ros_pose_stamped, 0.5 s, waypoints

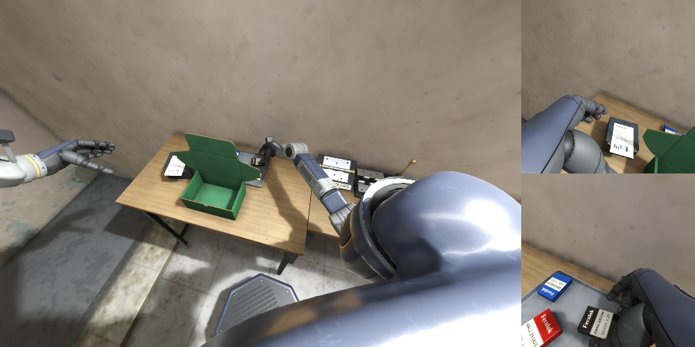R 624 -280 56, 27 55 -79, 89 -45 0, 37, tips 15 11 125, 15 82 125, 6 43 75, -10 40 66, -22 39 59. L 619 229 293, 0 -74 -67, -100 0 0, 96, tips 15 12 123, 21 -106 124, 4 -106 125, -13 -107 122, -28 -104 102. Base. Camera 102 -32 685, 54 -26 -80, -43 -90 0
right_pose: {position: {x: 0.6237, y: -0.2804, z: 0.0560}, orientation: {x: -0.806, y: -0.496, z: -0.273, w: 0.171}}
right_gripper: {position: 0.0366}
right_thumb: {thumb_x: 0.0152, thumb_y: 0.0112, thumb_z: 0.1246}
right_index: {index_x: 0.0153, index_y: 0.0823, index_z: 0.1255}
right_middle: {middle_x: 0.0060, middle_y: 0.0435, middle_z: 0.0746}
right_ring: {ring_x: -0.0101, ring_y: 0.0401, ring_z: 0.0663}
right_little: {little_x: -0.0217, little_y: 0.0388, little_z: 0.0594}
left_pose: {position: {x: 0.6193, y: 0.2289, z: 0.2930}, orientation: {x: 0.646, y: -0.646, z: 0.286, w: 0.290}}
left_gripper: {position: 0.0960}
left_thumb: {thumb_x: 0.0150, thumb_y: 0.0120, thumb_z: 0.1231}
left_index: {index_x: 0.0211, index_y: -0.1057, index_z: 0.1242}
left_middle: {middle_x: 0.0040, middle_y: -0.1062, middle_z: 0.1253}
left_ring: {ring_x: -0.0125, ring_y: -0.1069, ring_z: 0.1215}
left_little: {little_x: -0.0281, little_y: -0.1044, little_z: 0.1022}
base: {forward: 0.0000, left: 0.0000, turn_left: 0.000}

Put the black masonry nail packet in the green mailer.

right_pose: {position: {x: 0.6344, y: -0.2770, z: 0.0492}, orientation: {x: -0.807, y: -0.494, z: -0.276, w: 0.167}}
right_gripper: {position: 0.0369}
right_thumb: {thumb_x: 0.0153, thumb_y: 0.0110, thumb_z: 0.1245}
right_index: {index_x: 0.0150, index_y: 0.0823, index_z: 0.1255}
right_middle: {middle_x: 0.0060, middle_y: 0.0435, middle_z: 0.0751}
right_ring: {ring_x: -0.0102, ring_y: 0.0399, ring_z: 0.0658}
right_little: {little_x: -0.0215, little_y: 0.0388, little_z: 0.0593}
left_pose: {position: {x: 0.6190, y: 0.2290, z: 0.2930}, orientation: {x: 0.647, y: -0.644, z: 0.282, w: 0.296}}
base: {forward: 0.0000, left: 0.0002, turn_left: 0.000}
